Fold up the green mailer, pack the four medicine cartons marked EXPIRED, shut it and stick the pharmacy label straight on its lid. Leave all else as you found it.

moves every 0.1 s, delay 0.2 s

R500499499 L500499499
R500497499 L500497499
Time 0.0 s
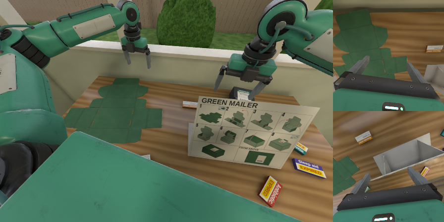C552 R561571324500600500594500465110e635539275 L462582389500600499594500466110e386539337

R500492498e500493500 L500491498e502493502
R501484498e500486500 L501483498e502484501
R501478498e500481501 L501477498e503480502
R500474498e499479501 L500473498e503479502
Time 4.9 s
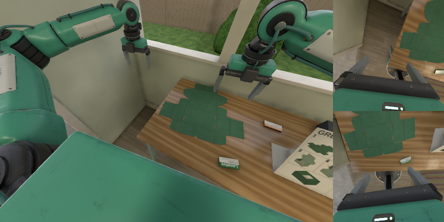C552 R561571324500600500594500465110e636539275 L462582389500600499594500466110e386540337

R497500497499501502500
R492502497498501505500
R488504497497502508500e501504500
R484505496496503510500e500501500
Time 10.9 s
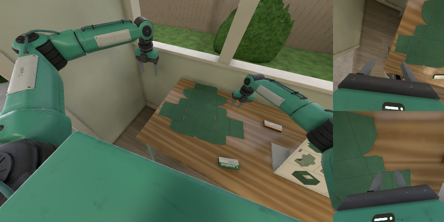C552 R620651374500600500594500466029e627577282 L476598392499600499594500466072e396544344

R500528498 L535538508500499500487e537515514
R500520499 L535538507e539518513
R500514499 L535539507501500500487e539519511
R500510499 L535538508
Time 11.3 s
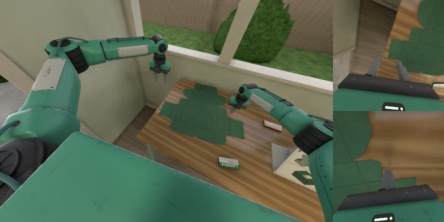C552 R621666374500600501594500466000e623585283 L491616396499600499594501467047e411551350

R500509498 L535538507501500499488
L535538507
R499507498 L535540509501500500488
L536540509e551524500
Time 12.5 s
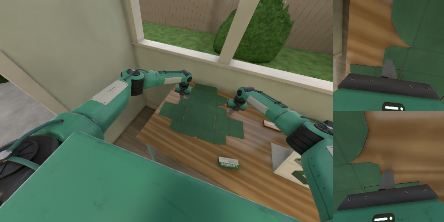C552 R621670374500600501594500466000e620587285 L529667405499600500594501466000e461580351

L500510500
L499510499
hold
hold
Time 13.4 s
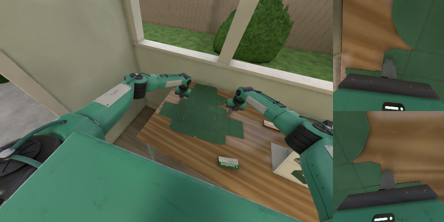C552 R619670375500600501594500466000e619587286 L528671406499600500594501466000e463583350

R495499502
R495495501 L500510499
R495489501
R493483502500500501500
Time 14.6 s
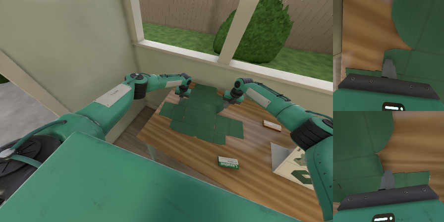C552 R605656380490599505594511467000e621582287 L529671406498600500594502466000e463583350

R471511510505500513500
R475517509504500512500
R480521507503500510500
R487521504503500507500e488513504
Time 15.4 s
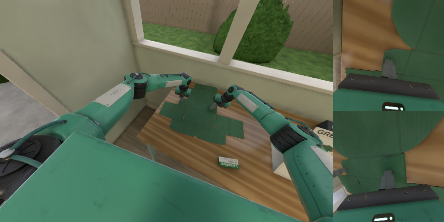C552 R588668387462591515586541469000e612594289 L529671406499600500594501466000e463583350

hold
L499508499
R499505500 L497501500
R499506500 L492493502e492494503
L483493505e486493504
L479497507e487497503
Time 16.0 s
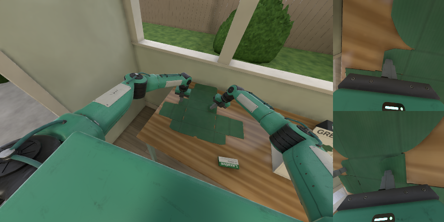C552 R587668386462591515586541469000e612594289 L528671406499600500594501466000e462583350

L485506505
L496510501
L506506497
L511500495
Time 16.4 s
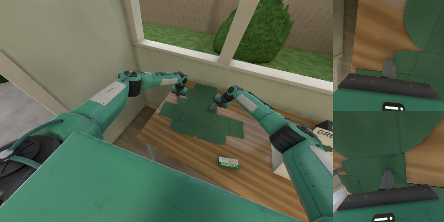C552 R588668386462591515586541469000e612594288 L522671408499600500594501467000e457582351

L510500496
L508499496
L507495496
L507489496
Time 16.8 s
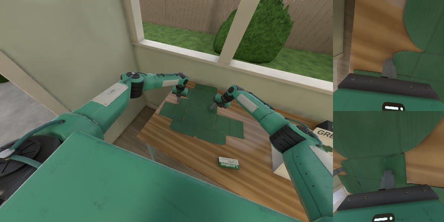C552 R588668386462591515586540469000e612594288 L523672408498600500594502467000e459583351

L509483495499500498500
L512479494
L516477493
L520478491499501497500
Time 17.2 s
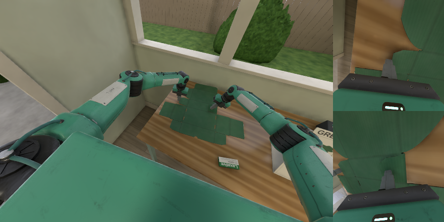C552 R588668386463592515586540469000e612594288 L524667407498600500594502467000e458579351

L527483489497501492500e506494500
L533489487496500488500
L535499485495500487500
L534502487495500486500
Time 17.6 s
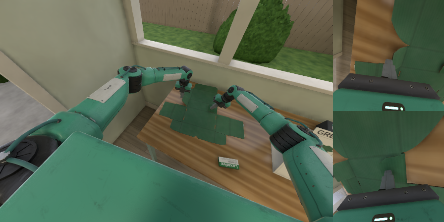C552 R588668386463592515586540469000e612594288 L530658406502600499594497467000e458576353

L531507488495501486500
L528510489496500487500
L524516490496500488500
L519520492496500490500
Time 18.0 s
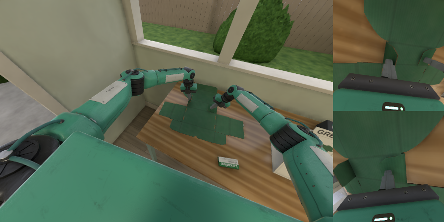C552 R588668386462591515586541469000e612594288 L545659400522597491592477468000e461581351

L512521495498500493500
R499504498 L505516497499500496500
R507494496499500497500 L492500502501500501500e499497501
R518484492498500494500 L479484507502500505500e488485509
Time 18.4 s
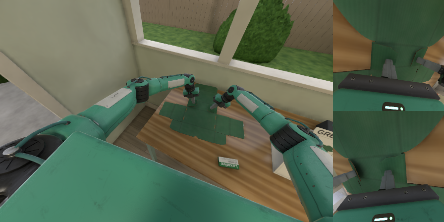C552 R588668386462591515586541469000e612594288 L553667397536592487587462469000e465589347

R529478488497500492500 L467479509503500508500
R534478483496500490500 L461480508504500510500
R537483478496500489500 L456485506504500511500
R538490472496500490500e523486485 L452490503504500511500
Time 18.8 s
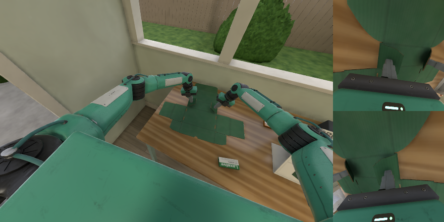C552 R595662383469594512589533468000e618590285 L546664399530595489589467468000e459584349

R536496465497500492500 L450496496503500509500e465487505
R534500459498500493500 L447500490502500507500e459489503
R533502457498500493500 L446502487501500506500e458493500
R533503456497500494500 L447503487502500506500e460494498
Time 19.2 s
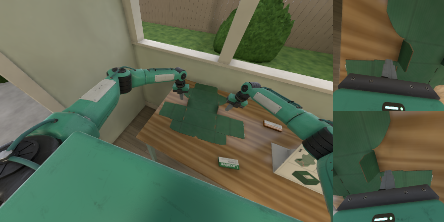C552 R613658369485599507593517466000e633583272 L523660399515599495593485467000e437576353

R533502456497500494500 L446503487502500507500
R532504456497500494500 L447504487501500507500
R530506460498500495500 L452505488501500505500
R526510465498500496500 L458510490502500505500
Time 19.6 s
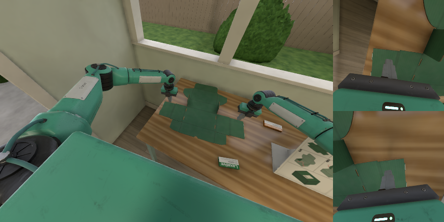C552 R626659352493600504594508466000e642581261 L502661395506600498594493467000e423573352

R516518478499500497500 L473518494
R507524491499500498500 L488525497e502508499
R502522497 L496523499e508508501
R500515499 L500514500e506507500
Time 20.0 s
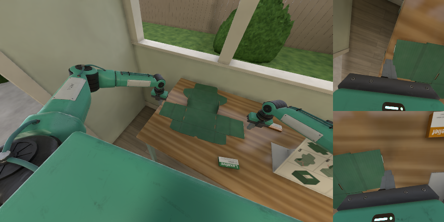C552 R637664339499600502594501466000e648581250 L485665391500600500594500467000e411574349

R499507499 L499506498e504505500
R499505499 L499505498e505504501
Le503505500
hold
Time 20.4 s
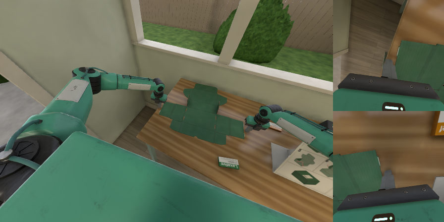C552 R638670338500600501594500466000e647584251 L485672391500600500594500467000e412576349

hold
R496504500 L504504497
R493503502 L508503495
R490501503 L512501493
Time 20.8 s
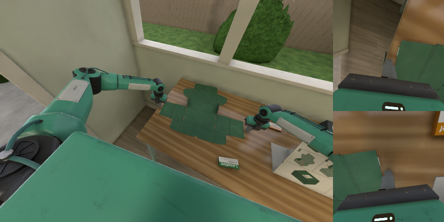C552 R638670338500600501594500466000e647584251 L485672392500600500594500467000e412576349

R488501504 L514500493
L509500495
R495499501 L504499497
R494495501 L505494497
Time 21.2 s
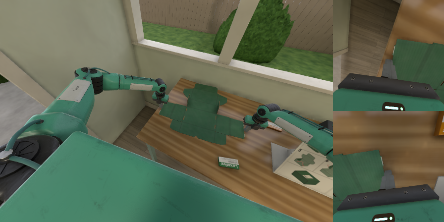C552 R635670339501600500594499466000e646584252 L488672390499600500594501467000e414576350

R494488501 L505488497500500499500
R492481501500499500500 L507481496500500501500
R489477502500499498500e500489507 L508477495501500502500
R481477503498499494500 L504477493502500505500
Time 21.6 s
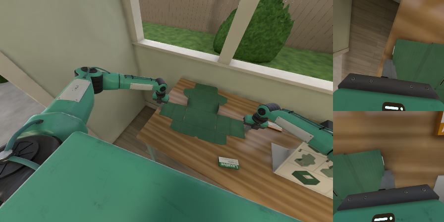C552 R635668338502600500594499466000e647583251 L488670389498600500594502467000e414575349

R471480503497499491500 L496480491503500508500
R461486498498499493500 L483486487502500507500
R453491494499499496500 L472491483501500504500e481489496
R449495490499499498500 L465494480501499503500
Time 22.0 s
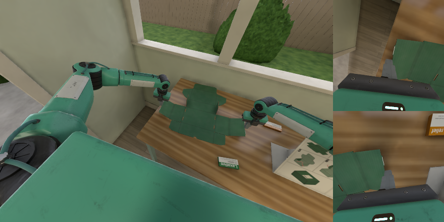C552 R627659339514599496593486467000e645578257 L486660387486599505594514468000e413569351

R447496488499498499500e491502515 L462495478501499502500
R449497486500498499500 L462497476500499501500
R451498483500498499500 L464498474499499501500
R453499480499498500500 L464498470499499502500
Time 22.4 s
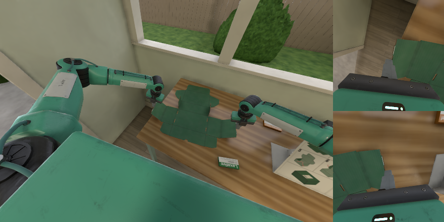C552 R611656336519598494593480468000e644578261 L472657381481598507593520469000e403565347

R453500477499498500500 L464498467500499502500
R456499475499498499500 L468498465500499502500
R459499473499499499500e491505511 L473497463499498502500e476497485
R464498473499499499500 L480496463499498502500e482495487
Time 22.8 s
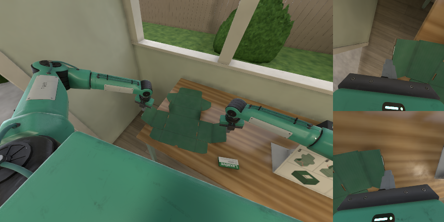C552 R590654326523597493592476470000e640581266 L454656367477597508593525471000e384563337

R470498474499498499500 L487497465500499502500
R480500480 L493499474
R490504486500499503500 L496502485498500499500
R502511490501500508500 L493509493496500493500
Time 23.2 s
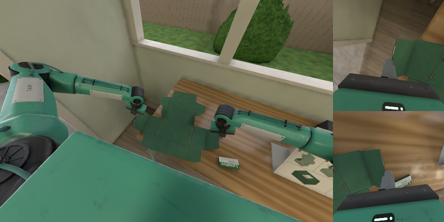C552 R578652316528596493592471472000e637582270 L445653354473596509592529473000e378562332

R509517492503500514500 L489516499495500488500
R512519493504500516500 L486518500495500485500
R511517493504499515500 L487515500495500485500
R512508494503499512500 L487506502496500489500
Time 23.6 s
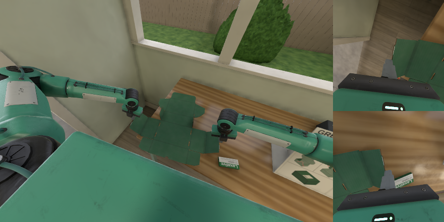C552 R580655313519598495594481471000e642583262 L442656353481598505594520473000e372562326

R513497495502500508500 L487496504498500493500
R511485496 L490485502499500495500
R505476498501500502500e506486494 L495475500
R498469503e503485503 L503469501
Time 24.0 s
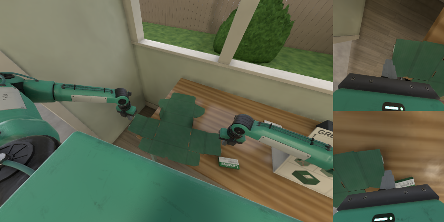C552 R586658311501600500596499471000e649582247 L435659354498600500596502472000e362561315

R493468508e499488511 L511468503
R488476514 L519476506
R487485518 L522486507
R487491517 L520491507
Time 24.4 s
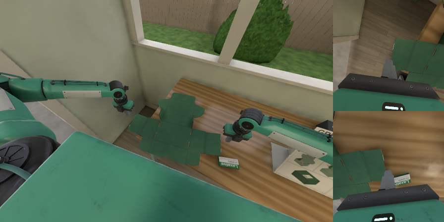C552 R585647313500600501596500472000e650577249 L437647355500600500596500472000e361559314

R490493514 L517492506
R494495507 L510495503
L503498499
hold
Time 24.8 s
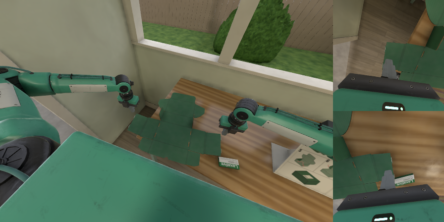C552 R579642320500600500596500472000e646577257 L445643358499600499596501472000e366558320

L500499499
hold
hold
hold
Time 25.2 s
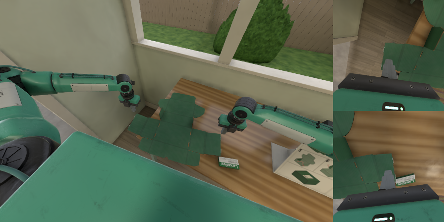C552 R579641321500600501596500472000e646577258 L446642358499600499596501472000e366558321

R501500499 L500498498
hold
R500500499
hold
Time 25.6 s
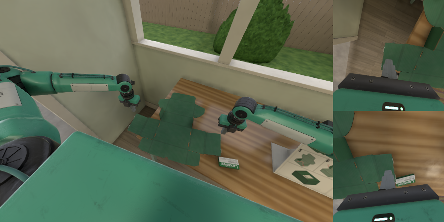C552 R579641321500600501596500472000e646577257 L446642358499600499596501472000e366558321

hold
B496501501
B485504505
B471509510
B458512513
B451514515
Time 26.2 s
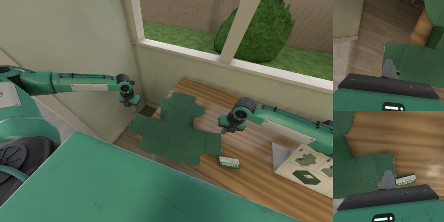C552 R578642320500600500596500472000e645577256 L445642358499600499596501472000e365558319

B449514516
B453513515
B463511512
B478507507
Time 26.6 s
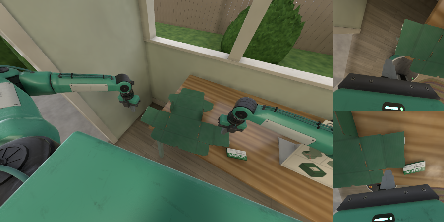C552 R579641320500600501596500472000e647577258 L446642358499600500596500472000e367558321

hold
R503502502
hold
hold
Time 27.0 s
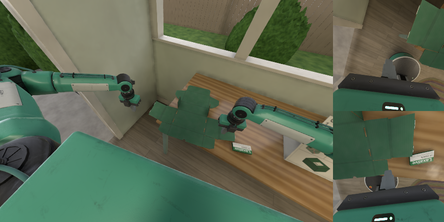C552 R580642321500600501596500471000e647577258 L447642359499600499596500472000e368559322

hold
hold
hold
hold
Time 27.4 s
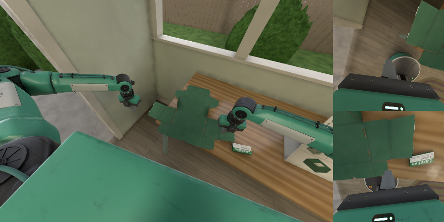C552 R579642321500600501596500472000e646577258 L446642358499600499596501472000e366558321

hold
hold
R497501517500513500500 L518504488502500499510
R494503536500526500500 L536509478505501499500
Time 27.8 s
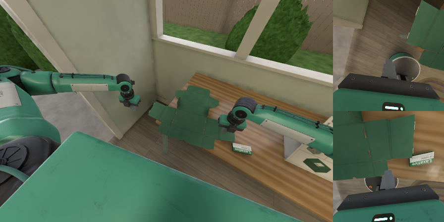C552 R579642321500600501596500472000e646577257 L446642358499600499596501472000e366558321

R493505543500530500500 L544511476506502499500
R494506542501530500500 L543510476505501498504
R492505541501530500500e477506529 L543510474505501497500e530509525
R491504540501530500500 L542510473505501498505
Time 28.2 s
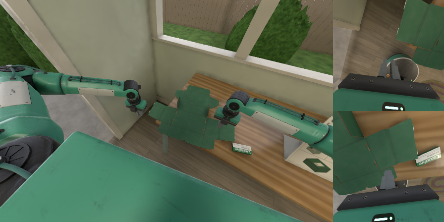C552 R577643333500600500583500444000e640580266 L458645352500600505596501471010e373561327

R487506538501530500500 L542509475505501498500
R481510536501529500500 L543510475506502498505
R473513531501528500500 L542511474506502498500e544518523
R467515527501528500500 L542511474505501498505e548519521
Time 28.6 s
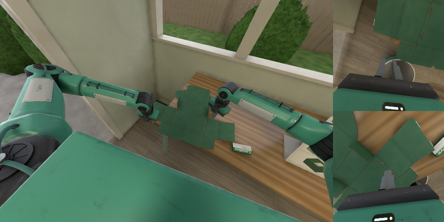C552 R573646352500600500549500413000e629583278 L477650341503599513595501470019e387566339

R463516525501528500500 L542510475505501498500e548522517
R460519523501527500500 L543510475505501498505e551523514
R466521518501523500500 L542509476505501498500e552522510
R473523514501518500500 L542510474505501498504e554523506
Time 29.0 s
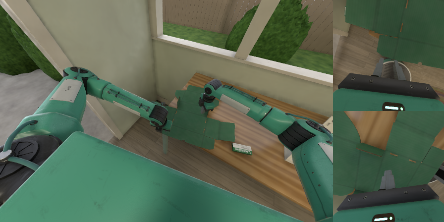C552 R557654366500600500504500400000e608590292 L498656329507597522595501467034e414578349

R485526508501510500500 L542510474506502498500e554523502
R493528502501504500500 L541512476506502498500e552523498
R499523499 L531520482504501498500e537522494
R500515499 L520530487e523522492
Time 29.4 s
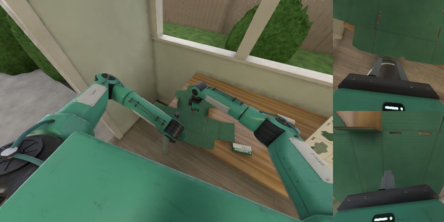C552 R548663371500600500482500402000e599594295 L514660319509595528594501466038e432586350

R500507499 L508531494501500499500
L501525498501500500503
L499514500500500500500
hold
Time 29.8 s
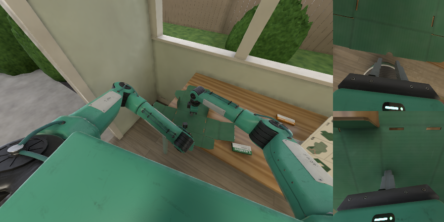C552 R547670372500600501481501402000e597597295 L523673314511594532594501465038e444597347

hold
hold
hold
hold
R499506499 L503498506
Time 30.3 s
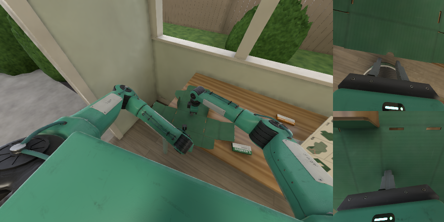C552 R547670372500600501481501402000e597597295 L523675315511594532594501465041e444597347

R499507499 L505496512
L504492511
L503488508e500489505
L503482508e500486506
